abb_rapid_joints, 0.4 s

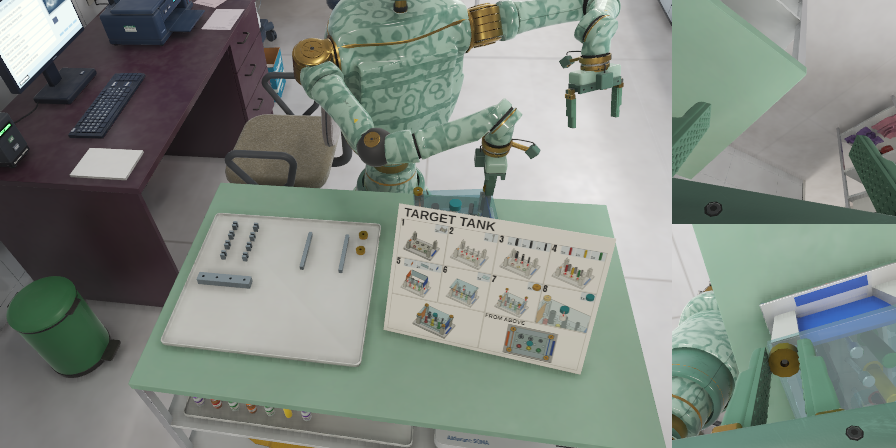R joints 81 -8 -71 75 116 -134 -121, 456 99 114, 0 0 -100, 92 -39 0, 22. L joints 132 85 -107 127 119 -102 74, 429 379 230, 38 0 -92, 0 100 -1, 110. Torso joints 308. Base. Camera 1312 -477 1056, -67 13 -73, 28 96 -8
T_ROB_R: MoveAbsJ [81.0,-8.2,-70.5,75.2,116.4,-133.6,-120.6], vmax, fine, tool0;
T_ROB_R: g_MoveTo 22.4;
T_ROB_L: MoveAbsJ [132.3,84.9,-107.4,127.2,118.9,-101.8,74.2], vmax, fine, tool0;
T_ROB_L: g_MoveTo 110.0;
Set_torso [308.1];
Set_base [0.0,0.0,0.0];

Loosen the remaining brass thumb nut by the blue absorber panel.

T_ROB_R: MoveAbsJ [78.5,-8.8,-67.3,75.5,116.1,-138.3,-141.9], vmax, fine, tool0;
T_ROB_R: g_MoveTo 0.4;
T_ROB_L: MoveAbsJ [132.3,84.9,-107.4,127.3,118.9,-101.9,74.3], vmax, fine, tool0;
Set_base [0.1,0.0,0.0];
